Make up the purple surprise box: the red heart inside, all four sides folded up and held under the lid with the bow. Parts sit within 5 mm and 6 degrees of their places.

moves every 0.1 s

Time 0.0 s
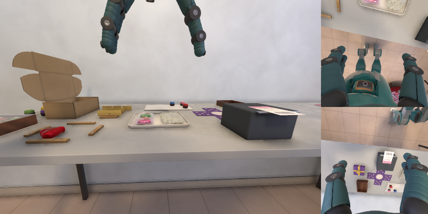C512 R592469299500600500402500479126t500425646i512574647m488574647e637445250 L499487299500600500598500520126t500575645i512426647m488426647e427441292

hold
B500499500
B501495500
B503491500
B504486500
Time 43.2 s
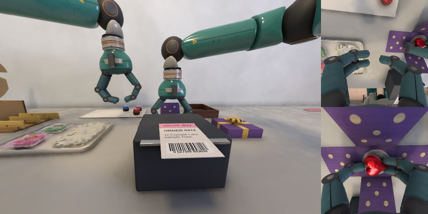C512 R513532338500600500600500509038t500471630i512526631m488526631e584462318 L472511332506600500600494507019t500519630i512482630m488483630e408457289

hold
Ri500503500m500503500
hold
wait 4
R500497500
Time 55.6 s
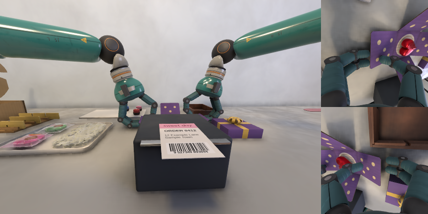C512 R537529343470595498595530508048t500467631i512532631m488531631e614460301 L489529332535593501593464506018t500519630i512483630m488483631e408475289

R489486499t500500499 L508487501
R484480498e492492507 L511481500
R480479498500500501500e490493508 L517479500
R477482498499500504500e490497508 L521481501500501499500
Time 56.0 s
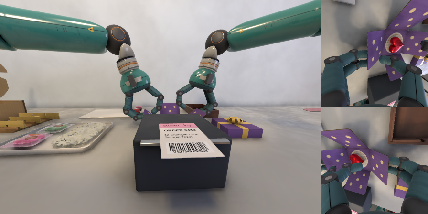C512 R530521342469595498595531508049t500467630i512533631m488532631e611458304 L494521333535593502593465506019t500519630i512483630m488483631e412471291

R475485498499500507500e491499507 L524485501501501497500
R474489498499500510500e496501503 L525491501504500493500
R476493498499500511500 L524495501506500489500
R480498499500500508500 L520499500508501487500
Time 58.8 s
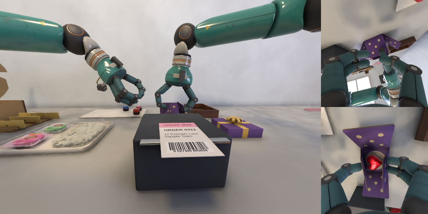C512 R515521341486599499599514508049t500466629i512533631m488533632e592457315 L487509335572569506518473595019t500519630i512482630m488483631e393474279

L502505505476480498500
Rt500500501m500499499 L503506503483486498500
L504505502491492499500
L503503501496496499500
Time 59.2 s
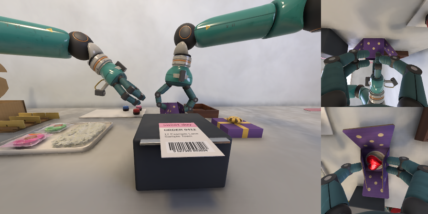C512 R515521341486599499599514508049t500466630i512533631m488532631e592457315 L488511336573568504496499600019t500519630i512482630m488483631e395474280

L501501500499499500500
Rt500501500 L499500500
hold
hold
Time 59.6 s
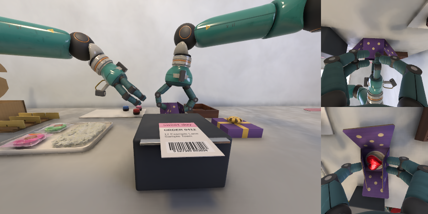C512 R515521341486599499599514508049t500466630i512533631m488532631e592457315 L488511336573568504495500600019t500519630i512482630m488483631e395474280

hold
Lt500503502i500497503m500496503
Lt500523511i500478512m500478512
Rm500500501 Lt500554510i500446512m500445512
Lt500573496i500426498m500426498
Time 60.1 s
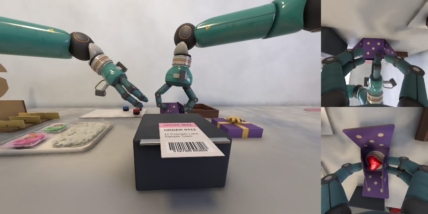C512 R515521341486599499599514508049t500467630i512533631m488532631e592457315 L488511336573568504495500600061t500540641i512461643m488461643e395474280

Lt500562485i500436486m500436486
hold
hold
Rt500500499
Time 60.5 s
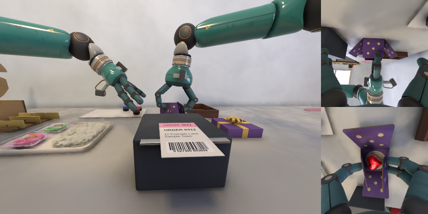C512 R515521341486599499599514508049t500467630i512533631m488532632e592457315 L488511336573568504495500600126t500601627i512399630m488399630e395474280

hold
Rm500500499 L502502499
L506505498500499500500
Rt500500501 L511510497
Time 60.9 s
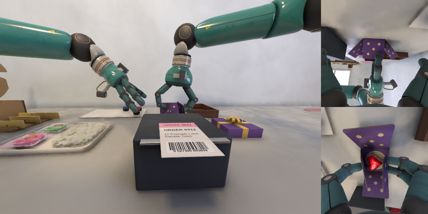C512 R515521341486599499599514508049t500466629i512533631m488533631e592457315 L490512336573568505494500600126t500602626i512398629m488398629e395474281

L516514495500498500500
L519517495500498500500
L520518496500498500500
L519517498
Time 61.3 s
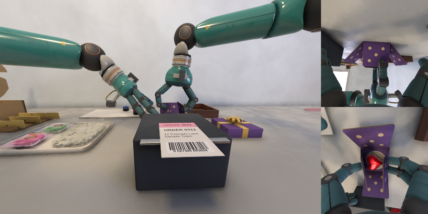C512 R515521341486599499599514508049t500466630i512533631m488533631e592457315 L498520334573568506491500600126t500602626i512398629m488398629e398477283

L518516500
L515515501
Rt500501499 L513512502
L510509501
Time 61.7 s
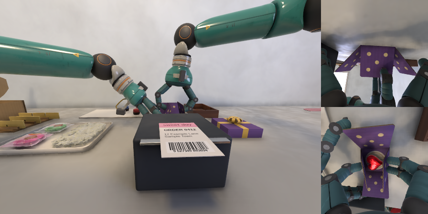C512 R515521341486599499599514508049t500467630i512533631m488533631e592457315 L505526335573568506491500600126t500602626i512398629m488398629e404481285

L506506500
L503503501
L501501501
hold
Rm500499500 L500500500
hold
Lt500492507i500510505m500510505
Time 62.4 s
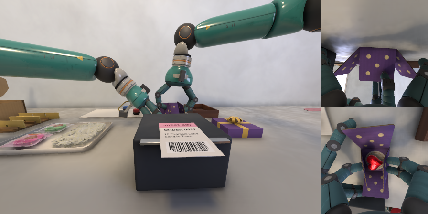C512 R515521341486599499599514508048t500467630i512533631m488533631e592457315 L506527335573568507491500600126t500602626i512398629m488398629e405482286

L500499501t500488510i500513508m500513508
Rt500500501 L500498501500499500500t500488510i500512507
Rm500500501 L500497501t500487510i500512508m500511507
L500497500t500488508i500512508m500511507
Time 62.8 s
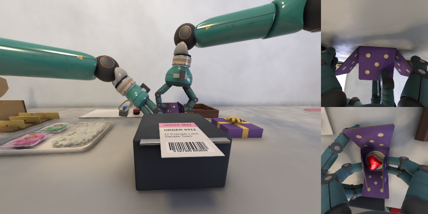C512 R515521341486599499599514508049t500467630i512533631m488533631e592457315 L506526335573568507490500600126t500589637i512411637m488411637e405481286

L500496500t500487508i500512508m500514509
Rm500499500 L500496501t500488506i500512507m500512507
L500496501t500491504i500512504m500512505
L500497500t500493502i500512502m500513502
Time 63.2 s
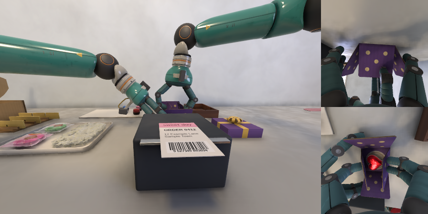C512 R515521341486599499599514508049t500467631i512533631m488533632e592457315 L506525335573568507490500600126t500575645i512426646m488425646e405480286

L499497500t500495501i500511501m500511501
L499497501t500496500i500512500m500512500
L499497501t500495500i500512500m500512500
L499497500t500490500i500511500m500511500
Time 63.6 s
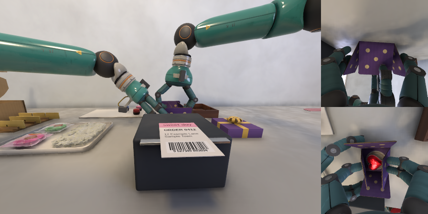C512 R515521341486599499599514508049t500467631i512533631m488533632e592457315 L506523336573568507490500600111t500569646i512441647m488441647e405480286

Rm500499499 L499498500t500490500i500512500m500512500
L499498500t500491500i500512500m500512500
Rt500500499 L499498501t500492500i500505500m500510500
Lt500492500i500505500m500505500
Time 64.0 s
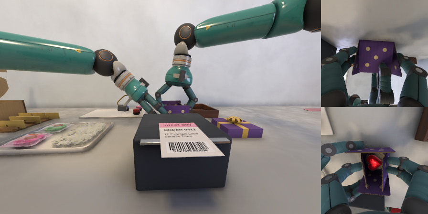C512 R515521341486599499599514508048t500467630i512533631m488532631e592457315 L505522336573568507490500600087t500557646i512454647m488454647e404479286

L499499500t500491499m500503500
Lt500490500
Lt500501500i500501500
L499500500t500499501i500504500m500505500
